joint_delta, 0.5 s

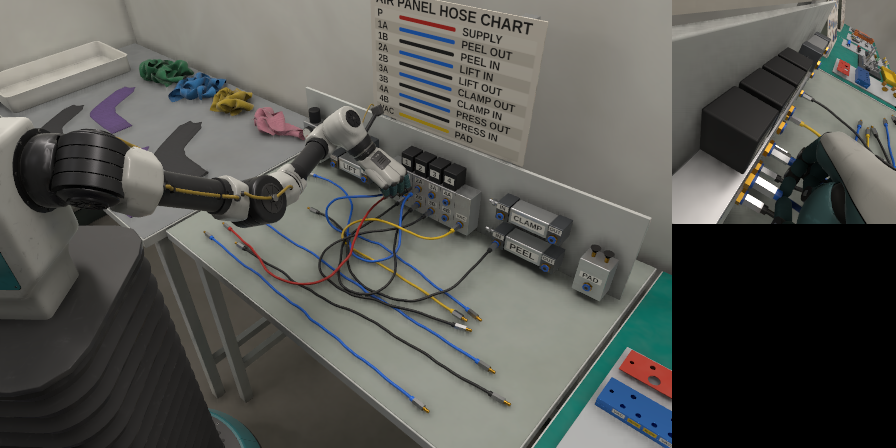R joints 39 32 50 -15 -91 111, 461 -634 77, 18 -15 -97, -60 -80 1, 0, tips 17 37 106, 19 52 108, 6 45 63, -10 43 56, -22 41 51. Torso joints 359. Base. Camera -610 -629 854, 77 11 -63, 8 -99 -7

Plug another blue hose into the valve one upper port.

R486505539508474498510t500491500i498512499m500499510r500498508l501498508 B500500500
